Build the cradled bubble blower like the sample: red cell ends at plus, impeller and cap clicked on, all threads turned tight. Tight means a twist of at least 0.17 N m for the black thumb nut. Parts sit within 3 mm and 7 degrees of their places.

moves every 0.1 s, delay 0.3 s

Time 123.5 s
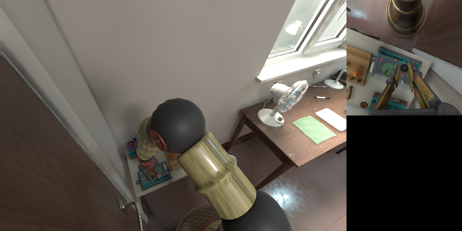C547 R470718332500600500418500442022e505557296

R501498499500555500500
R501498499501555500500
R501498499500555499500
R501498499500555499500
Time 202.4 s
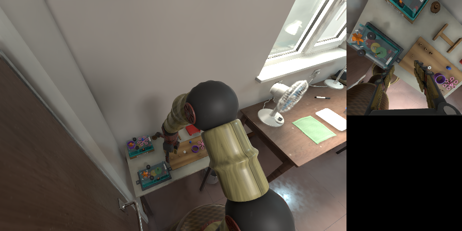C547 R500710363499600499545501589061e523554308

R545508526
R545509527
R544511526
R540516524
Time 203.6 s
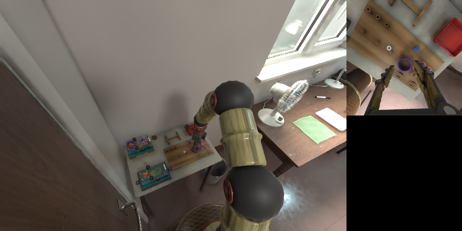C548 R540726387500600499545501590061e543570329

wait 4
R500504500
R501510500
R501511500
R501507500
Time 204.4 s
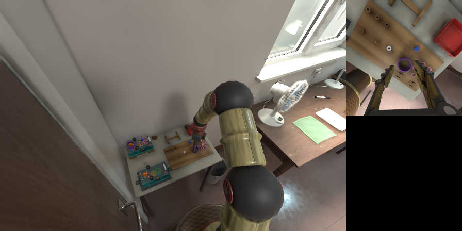C548 R540726388500600500545500589061e543570330

R501503499
hold
hold
R500498499500500500481
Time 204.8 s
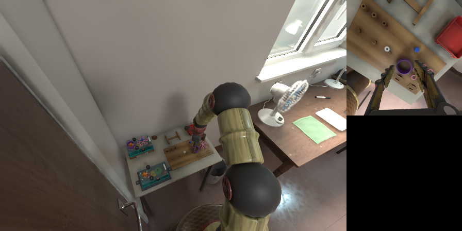C548 R540730388500600500545500590061e543573331

hold
hold
hold
hold
hold
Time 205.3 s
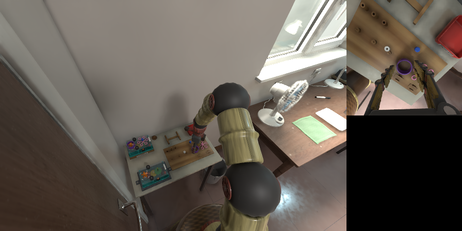C548 R540731388500600500545500589061e543573332

hold
hold
hold
R501499499500500500493
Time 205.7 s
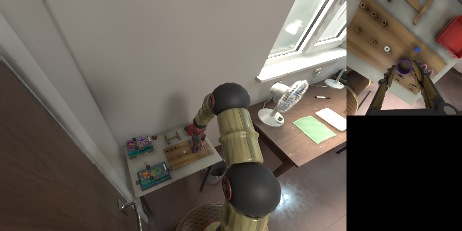C548 R540731388500600500545500590048e543573332

hold
hold
Re499500505
hold
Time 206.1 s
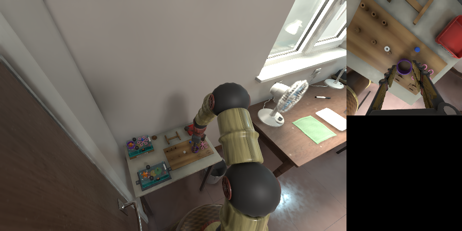C548 R540731388500600500545500590048e543573332

R500499499
hold
hold
R498488498
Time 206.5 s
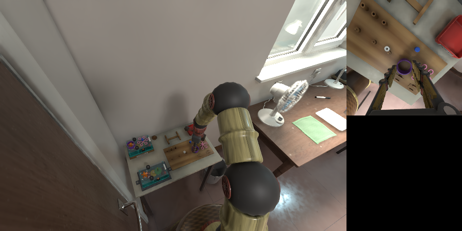C548 R540731388500600500545500589047e543573332

R494477495
R482470488
R469471479
R461476474
R458481473500500500500
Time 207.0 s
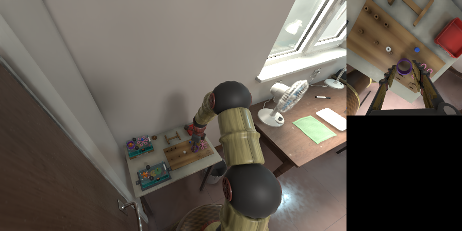C548 R539727387500600500545500590047e542570329

R457486472
R456487472
R456488472
R456487472
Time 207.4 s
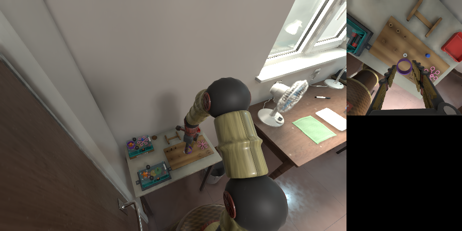C547 R524717378501600500545499590047e534561320

R457487472
R457487472
R457487472
R456488472
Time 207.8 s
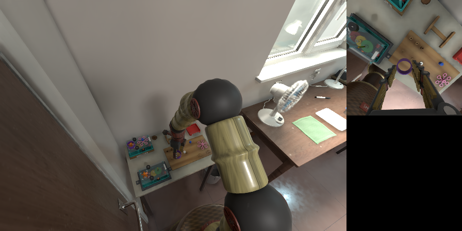C547 R503711365501600501545499590047e523555309

R456487473
R456488472
R456490472
R457495472
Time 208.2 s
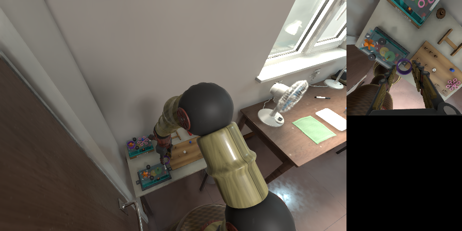C547 R487707355501600501545499590047e518552302

R461504475
R467514479
R480518487
R491516494
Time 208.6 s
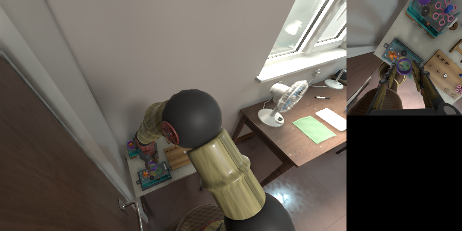C547 R469704343501600500545499590047e510551295

R499509498
hold
R501499499
hold
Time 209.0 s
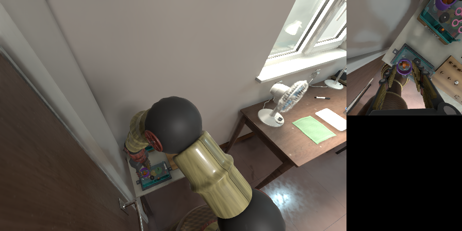C547 R460710337501600500545500590047e503555296

hold
R501501499
R502502499
R502503499
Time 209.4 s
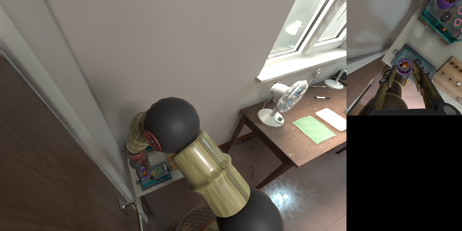C547 R459711337500600500545500589047e502556296

R501503500
R501505499
R501505499
R501505499
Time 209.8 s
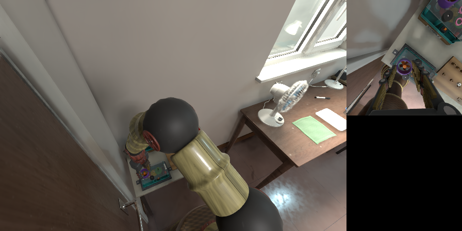C547 R459713337500600500545500589047e501557297

R501505500
R501503499
hold
hold
